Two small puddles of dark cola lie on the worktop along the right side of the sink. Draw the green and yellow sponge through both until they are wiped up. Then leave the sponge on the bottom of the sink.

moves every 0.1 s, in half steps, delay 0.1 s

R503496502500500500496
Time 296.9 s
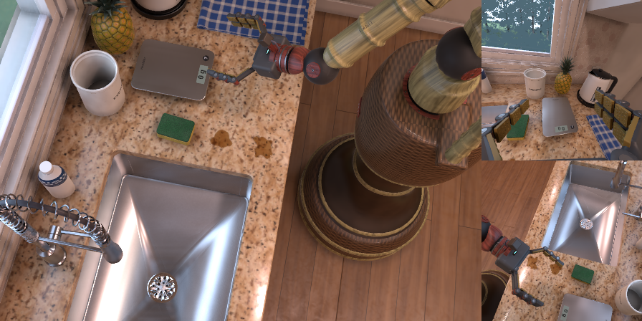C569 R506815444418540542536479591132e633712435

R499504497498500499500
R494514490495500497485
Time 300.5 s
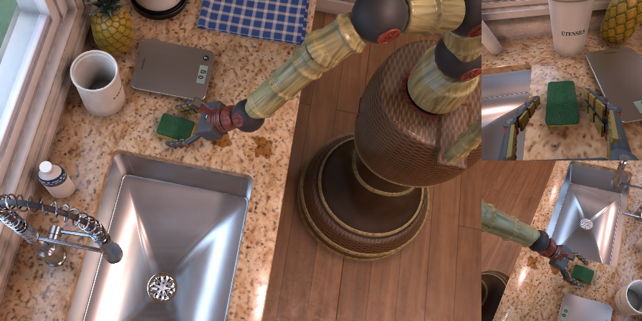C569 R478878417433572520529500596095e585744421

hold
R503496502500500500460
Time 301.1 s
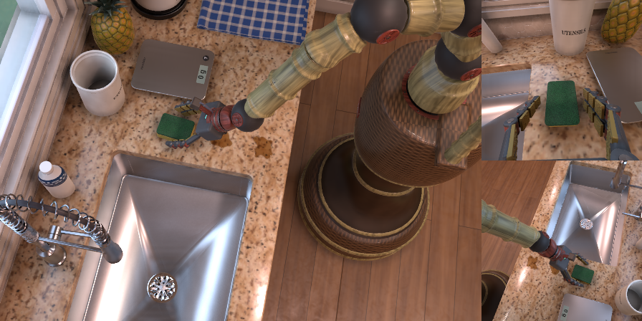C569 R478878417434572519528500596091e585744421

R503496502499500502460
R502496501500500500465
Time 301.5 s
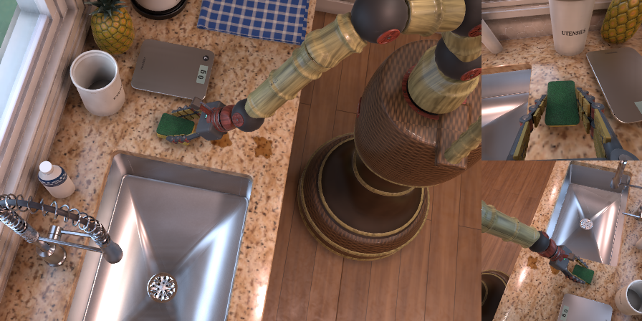C569 R478878417433572519528500596062e585744421

hold
hold
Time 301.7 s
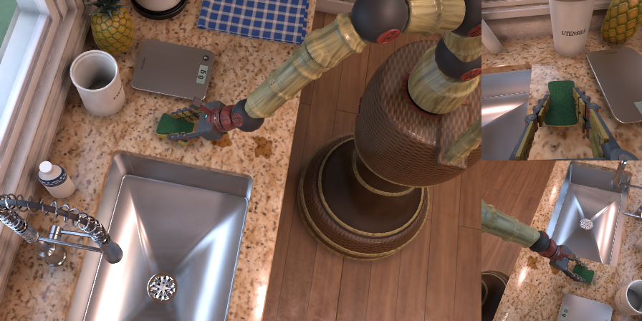C569 R478878417433572519528500596047e585744421

R502500501500500500495
hold
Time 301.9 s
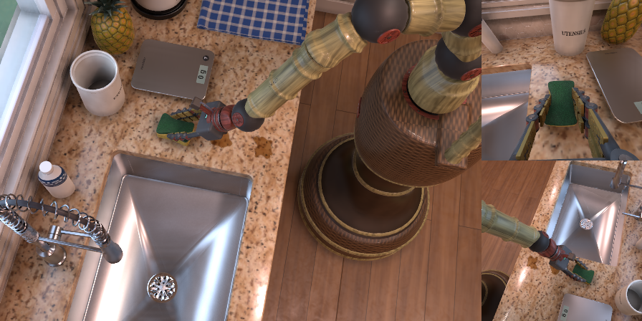C569 R478878417433572519528500596046e585744421

R503498502
hold
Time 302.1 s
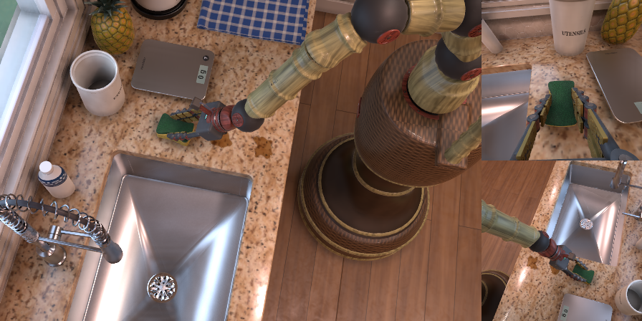C569 R478878417433572519528500596044e585744421

hold
R502500501500500500490
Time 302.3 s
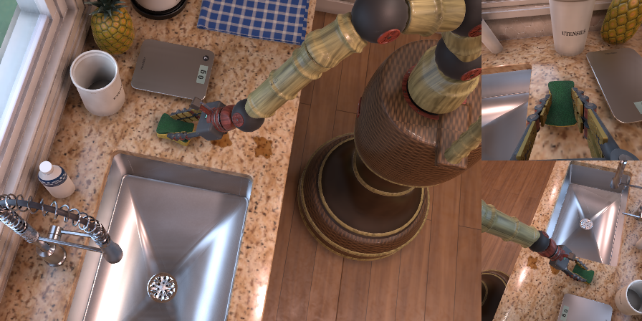C569 R478878417433572519528500596044e585744421

R502500501500500500490
R503500502500500500505
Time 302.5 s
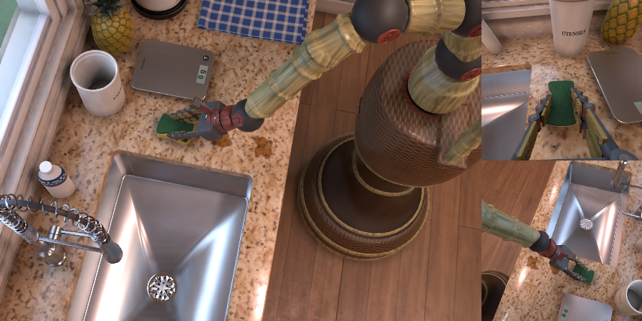C569 R478878417433572520528500596039e585744421

R503500502500500500506
R508500502
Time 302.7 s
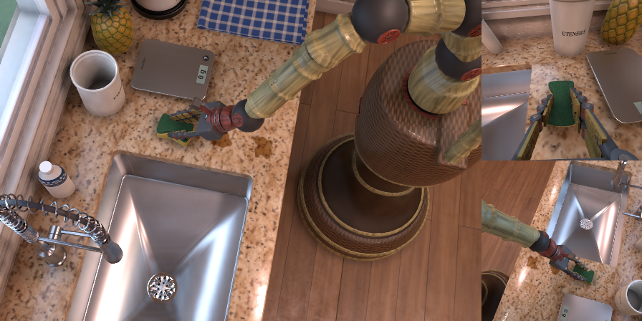C569 R478878417433572520528500596037e585744421

R522500501498504499500
R539500499498506499500
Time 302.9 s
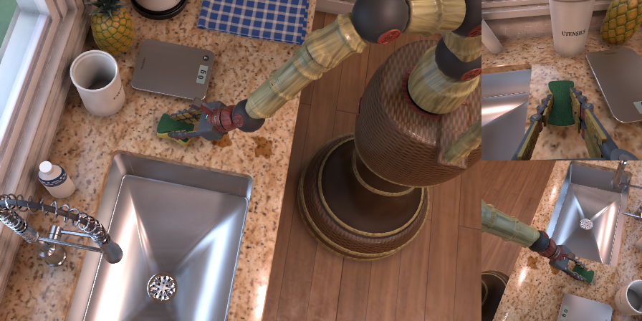C569 R478878417433572520528500596039e585744421

R557500497498506499500
R568500497499508497500
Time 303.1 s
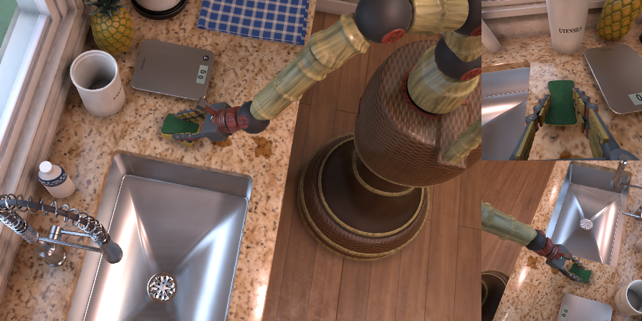C569 R483878416434572521531500595048e587743421

R571502496499508497500
R567502494499506497493
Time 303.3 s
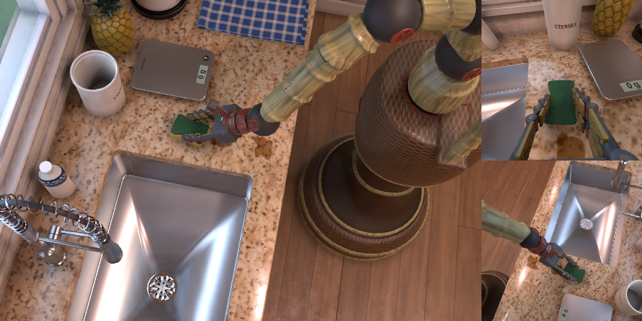C569 R488878416435572522533500594048e590741420

R568502493
R568502490499502497490
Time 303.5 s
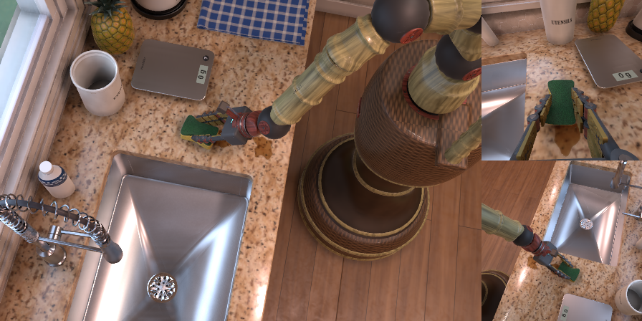C569 R497878415436573524535501594044e594739419

R569502488499502497490
R569502488499500497505
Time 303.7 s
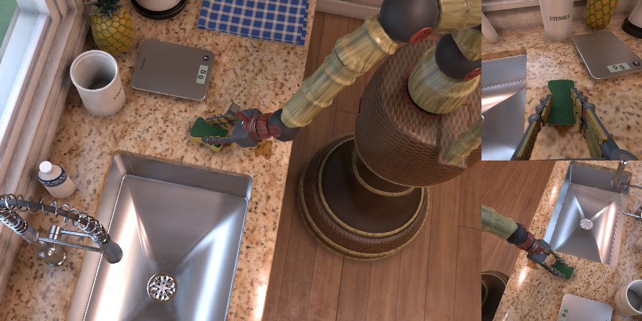C569 R504878414436573524536501593039e597738418

R570502489499500497506
R569502488
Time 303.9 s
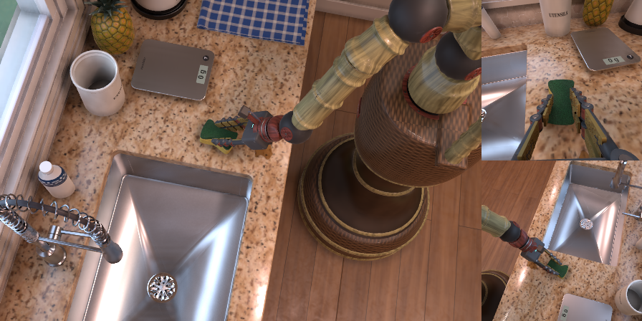C569 R510878412436573524535501594037e601736417

R569502488500500496500
R569502488
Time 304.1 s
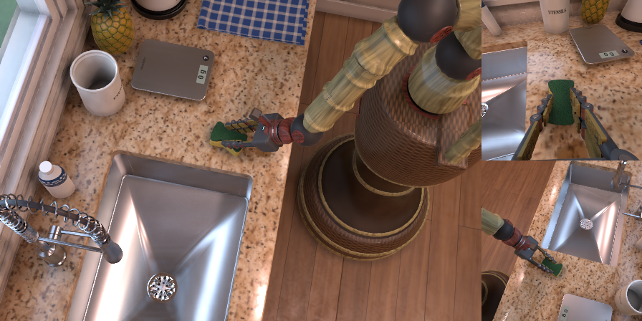C569 R517878410436573524536501593037e605735417

R569502488
R569502488499500497500
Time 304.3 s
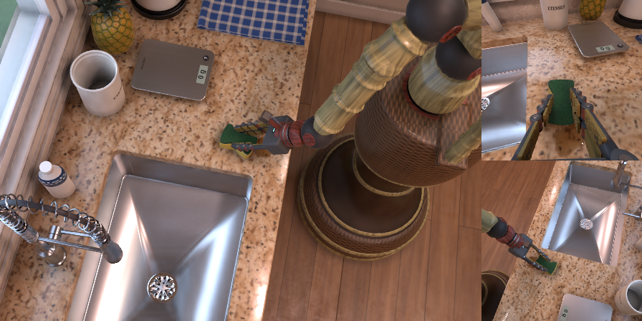C569 R524878409437574524535500594039e608733416

R569502488
R568500490499500497500
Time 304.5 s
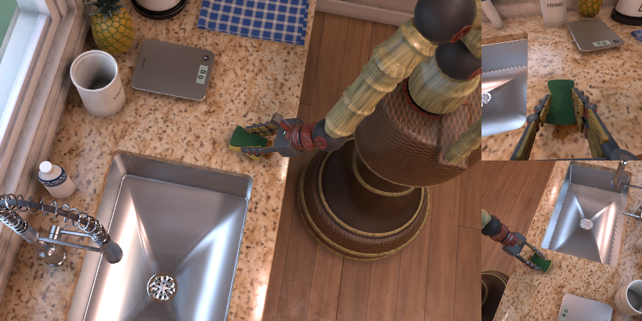C569 R531878407437574524535500594045e612732415

R568500490
R563494490500500496497
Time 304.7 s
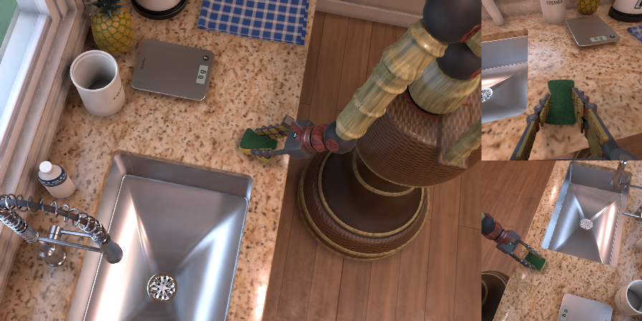C569 R536878406437574523535500594046e616731414

R551474492
R535460495
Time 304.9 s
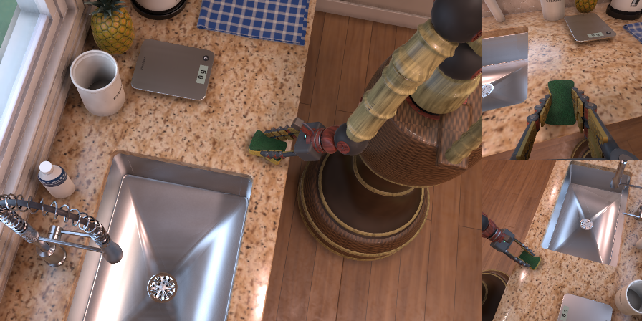C569 R544877405438575524535500594045e619730414

R520458497498500499500
R512468500
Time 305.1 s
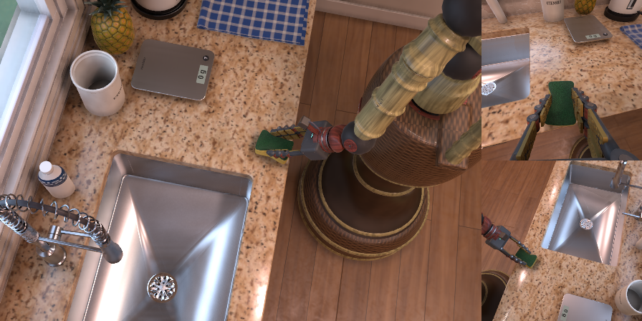C569 R547873404438575523535500594045e623726415

hold
hold
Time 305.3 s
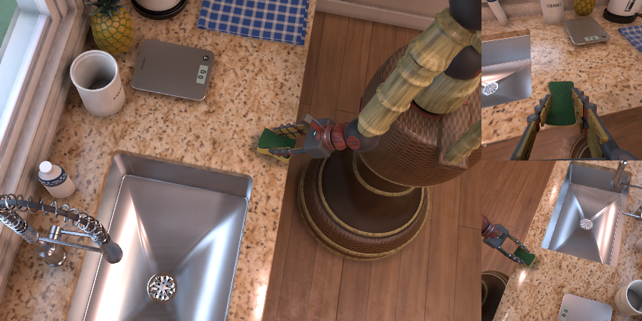C569 R548870404438575523535500594045e625723416

hold
R503496502
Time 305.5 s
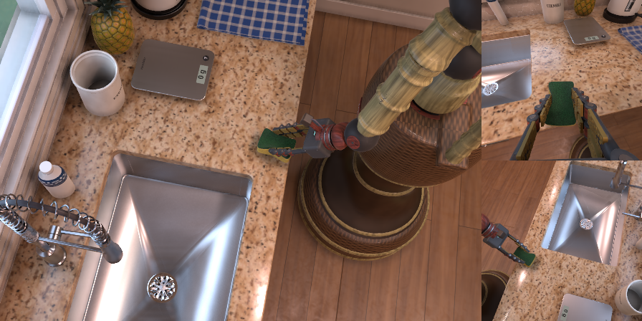C569 R548870404439575523535500594045e625723416

R500494500
R487494490500498500500
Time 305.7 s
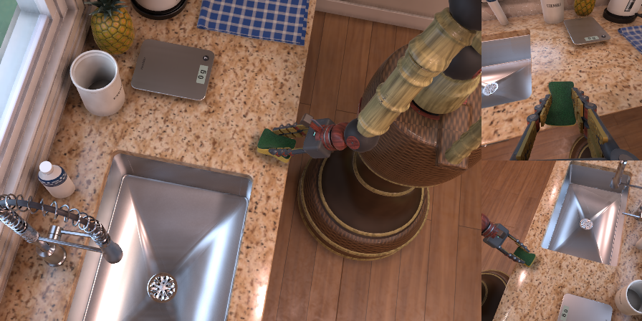C569 R548870404439575523535500594045e625723416

R470492481500494500500
R448488466499490502500
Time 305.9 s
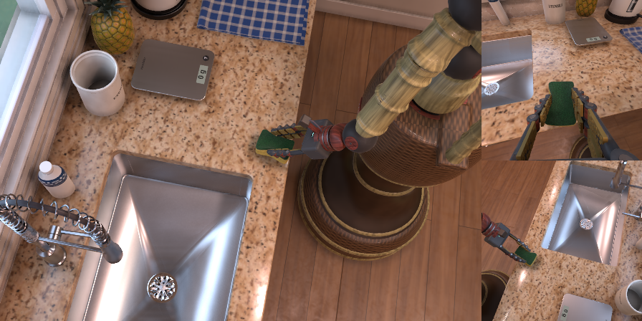C569 R546870402438576523534500594045e625723416

R433484456499486502500
R422482447501484503500
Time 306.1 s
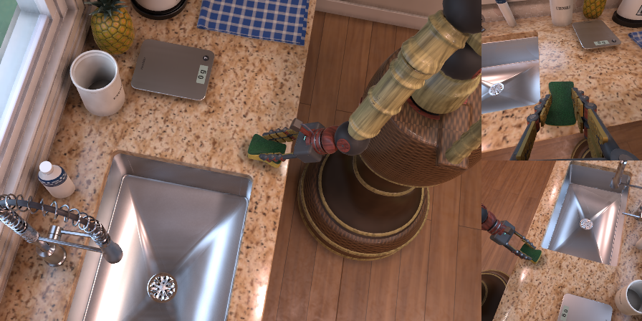C569 R539868398437575520530500595045e622724415

R417482444501482503500
R415480443499482502500
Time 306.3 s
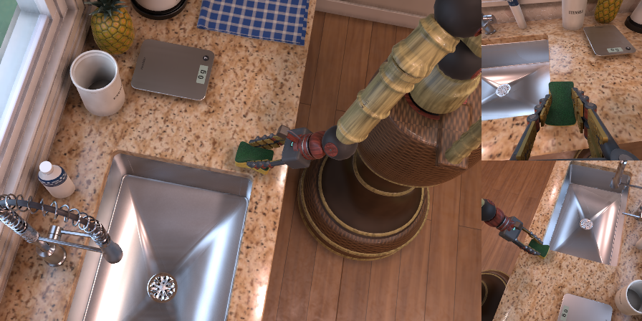C569 R530867392436575516524500597045e619725413

R415482443498482503500
R414488445498482503500
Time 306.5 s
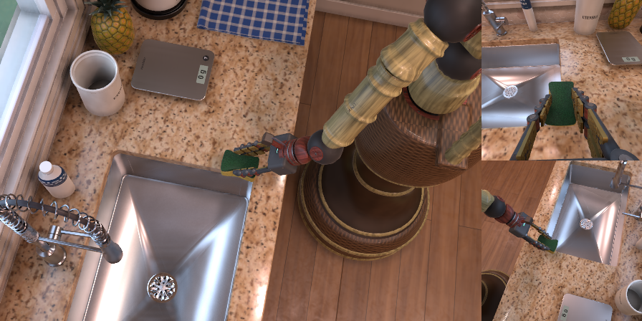C569 R520865386435575512518500598045e614726411

R413500446501482503500
R413512446501482503500
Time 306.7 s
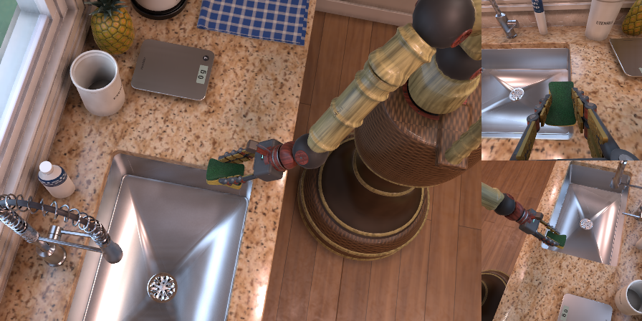C569 R510865380433574508511500599045e609728410

R414526449498484503500
R418536454498486503500
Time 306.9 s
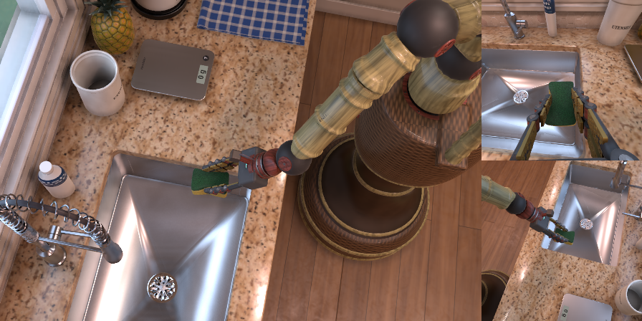C569 R500868374433574504505499600045e603732407

R426550461498486503500
R432562466498488503500
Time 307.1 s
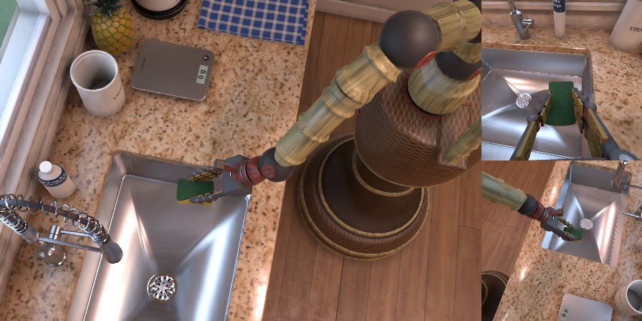C569 R491873369432574501500499600045e596738404

R439574475499490502500
R444580478499492502500
